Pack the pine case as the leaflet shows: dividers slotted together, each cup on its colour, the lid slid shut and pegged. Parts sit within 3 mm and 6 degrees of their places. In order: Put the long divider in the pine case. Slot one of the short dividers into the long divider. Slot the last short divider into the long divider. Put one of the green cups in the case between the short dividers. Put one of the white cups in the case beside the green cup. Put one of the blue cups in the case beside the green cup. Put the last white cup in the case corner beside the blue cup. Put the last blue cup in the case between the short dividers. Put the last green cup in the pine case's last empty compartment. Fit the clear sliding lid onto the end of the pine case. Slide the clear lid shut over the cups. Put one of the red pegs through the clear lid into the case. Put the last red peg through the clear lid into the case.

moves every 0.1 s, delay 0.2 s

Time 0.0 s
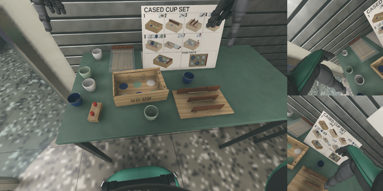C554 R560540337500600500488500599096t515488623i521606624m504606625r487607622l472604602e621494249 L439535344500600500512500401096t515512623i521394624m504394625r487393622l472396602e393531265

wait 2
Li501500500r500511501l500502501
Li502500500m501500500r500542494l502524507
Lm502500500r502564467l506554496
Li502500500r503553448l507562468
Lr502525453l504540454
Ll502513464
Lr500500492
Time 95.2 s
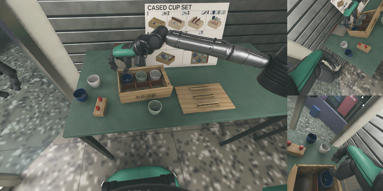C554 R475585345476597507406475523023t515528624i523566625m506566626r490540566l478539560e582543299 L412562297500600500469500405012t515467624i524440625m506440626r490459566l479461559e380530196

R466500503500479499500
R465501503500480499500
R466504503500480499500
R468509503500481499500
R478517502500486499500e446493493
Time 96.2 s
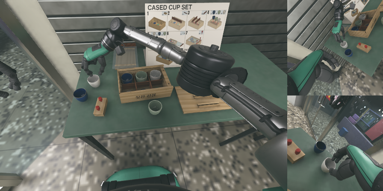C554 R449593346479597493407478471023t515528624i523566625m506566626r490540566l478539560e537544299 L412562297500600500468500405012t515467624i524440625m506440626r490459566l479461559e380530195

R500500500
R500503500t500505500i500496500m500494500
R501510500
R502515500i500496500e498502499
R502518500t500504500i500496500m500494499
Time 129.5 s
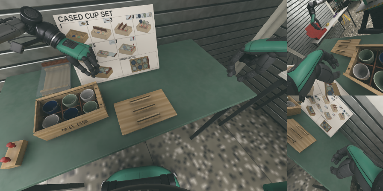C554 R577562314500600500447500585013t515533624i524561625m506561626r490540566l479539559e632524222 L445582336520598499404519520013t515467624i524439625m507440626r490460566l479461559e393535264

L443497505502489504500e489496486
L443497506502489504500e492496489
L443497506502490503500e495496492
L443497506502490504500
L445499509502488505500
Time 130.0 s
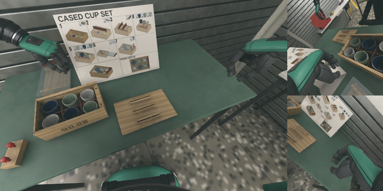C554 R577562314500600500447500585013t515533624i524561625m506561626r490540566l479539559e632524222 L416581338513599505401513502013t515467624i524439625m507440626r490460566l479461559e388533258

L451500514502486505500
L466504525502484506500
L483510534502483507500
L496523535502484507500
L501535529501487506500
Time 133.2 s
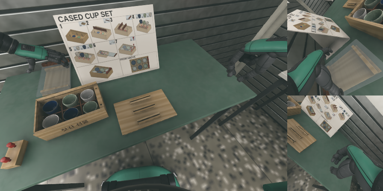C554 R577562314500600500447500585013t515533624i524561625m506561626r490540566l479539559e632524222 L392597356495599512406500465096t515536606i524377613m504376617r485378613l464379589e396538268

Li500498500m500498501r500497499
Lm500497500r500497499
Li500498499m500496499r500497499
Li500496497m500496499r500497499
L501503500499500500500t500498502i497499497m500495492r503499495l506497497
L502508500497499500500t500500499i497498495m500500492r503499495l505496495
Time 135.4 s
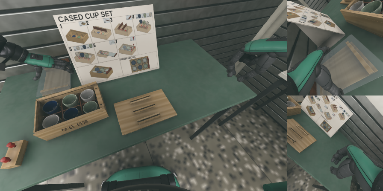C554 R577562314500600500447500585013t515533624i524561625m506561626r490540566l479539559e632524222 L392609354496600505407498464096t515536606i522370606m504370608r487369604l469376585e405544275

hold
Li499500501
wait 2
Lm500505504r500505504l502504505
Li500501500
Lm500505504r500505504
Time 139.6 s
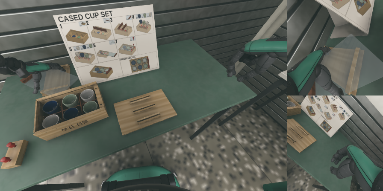C554 R577562314500600500447500585013t515533624i524561625m506561626r490540566l479539559e632524223 L390609347494600500465498406096t515535607i521372608m504374612r487372607l471383592e382535245

hold
Li500502502m499501501
hold
Lt501498501i500501500m500501500
L500501500500500500500t500501500i500501500m501500500l500499500
L500499500t500501499i500499499m501499499r500499499l500499499
L500497500i500499499m500498498r500498498l500499498
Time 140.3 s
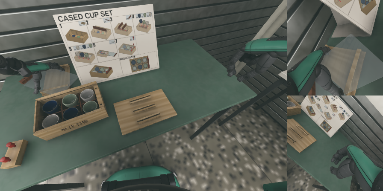C554 R577562314500600500447500585013t515533624i524561625m506561626r490540566l479539559e632524223 L390609347494600500469498405096t515536607i521371608m504374612r487372607l471383592e382535245

L500490500l500499499
L500480500
L500470500m500499499r500499499l500500501
L500465499m500498498l499495495
L500470500l498493492
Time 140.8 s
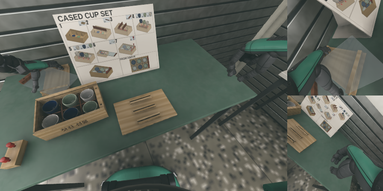C554 R577562314500600500447500585013t515533624i524561625m506561626r490540566l479539559e632524222 L390604347494600500469498405096t515537606i521370607m504372610r487370605l471381590e381533243

L500484500l499495495
Ll499497496
hold
hold
hold
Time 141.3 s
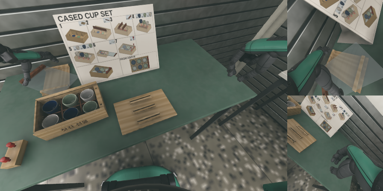C554 R577562314500600500447500585013t515533624i524561625m506561626r490540566l479539559e632524222 L390595346494600500469498405096t515537606i521370607m504370608r487370604l469375584e380531242

Lt500498503i501503504m500501502r500501501
Lt502491508i502510510m501507506r500518507l500506507
Lt502485513i502517514m502515513r500565504l504541522
Lt500480513i502521513m502518513r502582477l508576507
Lt500484509m502514510r503567454l509577472
Lt499489505i501509504m501511506r503530459l505546458
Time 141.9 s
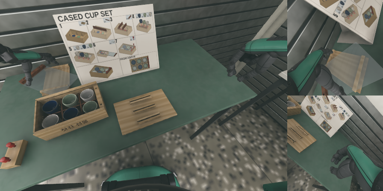C554 R577562314500600500447500585013t515533624i524561625m506561626r490540566l479539559e632524222 L390595346494600500469498405096t516523618i523385620m506382619r487430609l473415605e380531242

Ll503513470
Lr500501495l500501489
L500497500500499500500t499497501i500508502m500504501r500501497l501500495
L497487501500495500500t500492501i500513501m500509500
L495477502500490499500t500489501i500515501m500512500
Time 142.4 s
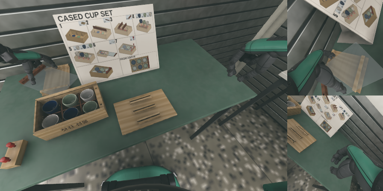C554 R577562314500600500447500585013t515533624i524561625m506561626r490540566l479539559e632524222 L390595346494600500469498405096t515512623i524395624m506394625r490460567l478461562e380531242

L492476503500485499500t500489501i500511500m500511500
L490482504499482499500t500488500i500511500m500512500
L488489504499480499500t500488500i500511500m500512500
L489493505499479499500t500489500i500505500m500512500e501495502
L489496504499479499500t500496500i500504500m500505500e502493505
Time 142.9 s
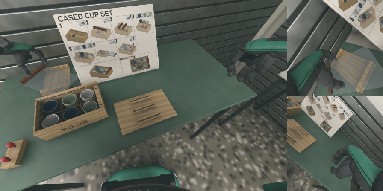C554 R577562314500600500447500585013t515533624i524561625m506561626r490540566l479539559e632524222 L386586348496600498494498400066t515494625i524416625m506412625r490460566l479461560e380529241

L489497504500480499500t500497500m500505500
L489498504500480499500t500497500
L489501503499479499500
L489500504499479499500i500502500
L489499505499479500500t500493499i500505499m500504499r500499498l500500498
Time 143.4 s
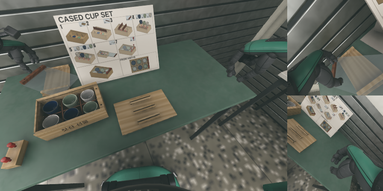C554 R577562315500600500447500585013t515533624i524561625m506561626r490540566l479539559e632524223 L380585350500600496530496405052t515487625i524420625m506420625r490460566l479461560e381528244

L488499504499479500500t500499500i500501500m500501500r500499500l500500499
L489499504500480499500i500499500r500500501
L488500503500480499500m500498500l500500501
L489501504499480499500m500499500
L489502504499479499500i500499500
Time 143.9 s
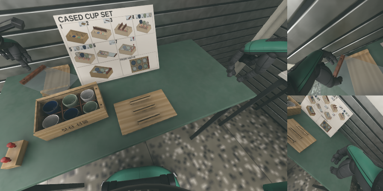C554 R577562315500600500447500585013t515533624i524561625m506561626r490540566l479539559e632524223 L375585352503600496561495421049t515485625i524422625m506421625r490460566l478461559e383527249

L490502504499479499500
L489504504500479499500e509498515
L489506504500480499500e510498516
L488511504499480500500
L489515503499481500500
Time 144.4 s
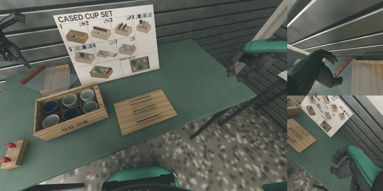C554 R577562314500600500447500585013t515533624i524561625m506561626r490540566l479539559e632524223 L369587354507600497585492448050t515486625i524421625m506421625r490460566l478461560e388527257

L492522502499485500500
L496524501500491500500
L499517501
L499506500500499500500
L500500500
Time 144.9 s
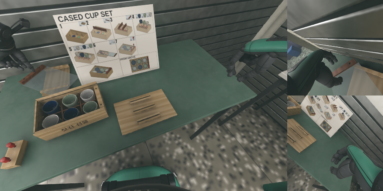C554 R577562314500600500447500585013t515533624i524561625m506561626r490540566l479539559e632524222 L366596355509600497594491468050t515486625i524421625m506421625r490460566l478461560e392531263

hold
hold
L501502502t500494500i500506500m500505500
L501505503t500488500i500511500m500511500
L501508502t500488500i500512500m500512500
L500510501t500488500i500512500m500512500
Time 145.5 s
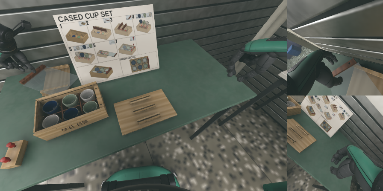C554 R577562314500600500447500585013t515533624i524561625m506561626r490540566l479539559e632524223 L366597355509600497594491468045t515483625i524423625m506423625r490460566l478461560e393531265

L500512500t500492500i500508500m500508500
L500514500t500491498i499505499m500504499r500500499l501500499
L500510499t500499500i500501500m500502500l501500500
L501504500t500500499i500501500
Lt501487496i499508498m500508497r500500499l500500499
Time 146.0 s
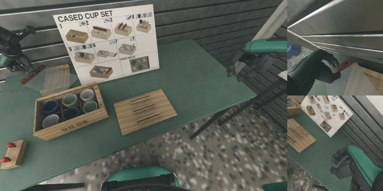C554 R577562314500600500447500585013t515533624i524561625m506561626r490540566l479539559e632524223 L366603356509600497594491468016t515468624i523437625m506437625r490460566l479461559e394534266

Lt503474490i498515495m499514494r500500497l500500497
Lt504467485i497518493m499517492
Lr500500497
Lt504470487r500500497l501499498
Lt503472488i498516494m499515493l501499498
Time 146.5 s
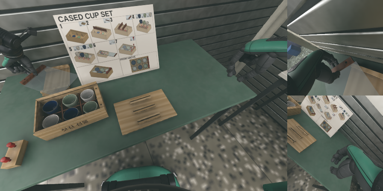C554 R577562314500600500447500585013t515533624i524561625m506561626r490540566l479539559e632524223 L366603356509600497594491468012t515466623i523439625m507438625r490460563l479461557e394534266

Lt503474489i498515494m499514493r500500497l501499498
Lt503477491i498514495m499513494r500499497l500500498
Lt502479492i498512496m499512495l500500498
Lt502481493m499511495r500499497l500500498
Lt502482493i499511496l500499498
Lt502482494m499510496r500499498
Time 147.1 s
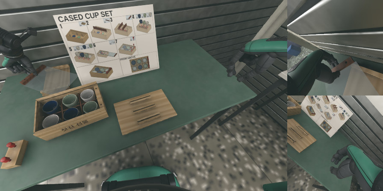C554 R577562314500600500447500585013t515533624i524561625m506561626r490540566l479539559e632524223 L366603356509600497594491468013t515466624i523438625m507438625r490459558l479460553e394534266

Lt502483494
Ll502502502
Lt502482494
Li498510497l502502503
Ll501501502
hold
L500501500
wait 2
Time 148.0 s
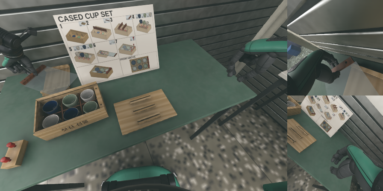C554 R577562314500600500447500585013t515533624i524561625m506561626r490540566l479539559e632524223 L366603356509600497594491468013t515466624i524438625m506438625r490458557l480462554e394534266

hold
hold
L500492500
L500482500
L497472499
L494468497e495486493
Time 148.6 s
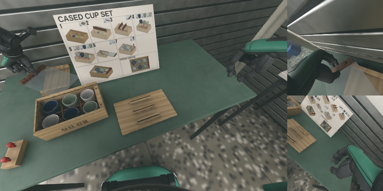C554 R577562314500600499447500585013t515533624i524561625m506561626r490540566l479539559e632524222 L366600356509600497594491468013t515467624i523439625m506439625r490458557l480462554e394533265

L490467494e494485493
L488468493500500500500e494485491
L487470491
L489470490
L491469489
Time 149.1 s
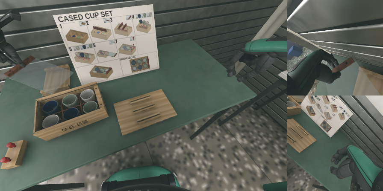C554 R577562315500600500447500585013t515533624i524561625m506561626r490540566l479539559e632524222 L362585353508600497594492468014t515468625i523440625m506440624r490458557l480462554e390526261

L494469489
L496471489
L499476491
L499485495
L500494498
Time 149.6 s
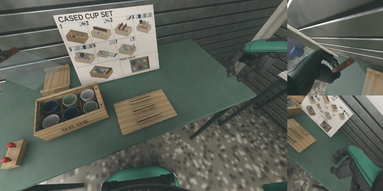C554 R577562315500600500447500585013t515533624i524561625m506561626r490540566l479539559e632524223 L359571348508600498594492468014t515468625i523440625m506440624r490458557l480462554e387522255

hold
hold
L500499500
L508499498500504499500
L522499496500510499500
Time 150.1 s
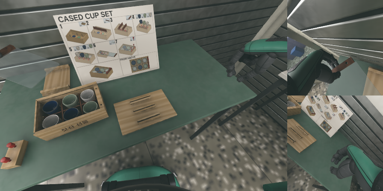C554 R577562314500600500447500585013t515533624i524561625m506561626r490540566l479539559e632524222 L358570347508600497594492468014t515468625i523440625m506440624r490458557l480462554e387522255

L535499494500516499500
L542498492500519499500
L543499491500520499500e492498484
L544499492500520499500
L544499492500521499500
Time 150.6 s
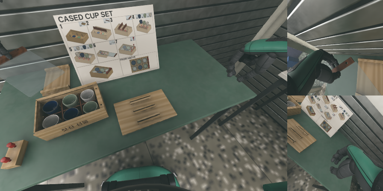C554 R577562315500600500447500585013t515533624i524561625m506561626r490540566l479539559e632524223 L375570345507600496583492445014t516468625i523440625m506440624r490458557l480462554e383523247

L544499492499521499500
L544499492499520499500
L544499492500520499500
L546500492500520499500
L548500493499521499500e500496500
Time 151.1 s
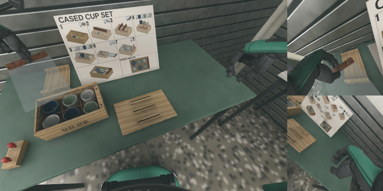C554 R577562315500600499447500585013t515533624i524561625m506561626r490540566l479539559e632524223 L397570341505600494558492419014t516468625i523440625m506440624r490458557l480462554e381523243

L552499494499521499500
L555498494500520499500
L557499494500520499500
L557499494500520500500
L557499494499520500500
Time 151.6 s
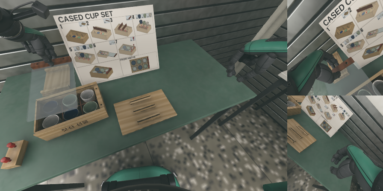C554 R577562315500600500447500585013t515533624i524561625m506561626r490540566l479539559e632524223 L423570338503600492527492404014t516468625i523440625m506440624r490458557l480462554e382522245

L558499494499520499500e512494522
L558499494499520499500e513492522
L558499494500519499500e515494524
L558498493500518499500e517495525
L558499493500517500500e521496528
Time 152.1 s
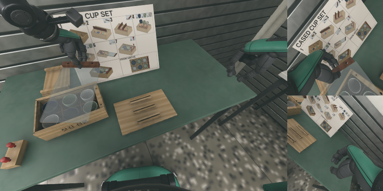C554 R577562314500600500447500585013t515533624i524561625m506561626r490540566l479539559e632524222 L452569335500600492492492401014t516468625i523440625m506440624r490458557l480462554e388519256

L557498493500515500500e524493528
L557499492500514500500
L557499492499513499500
L558499492499512499500
L558500492500512499500e534497527
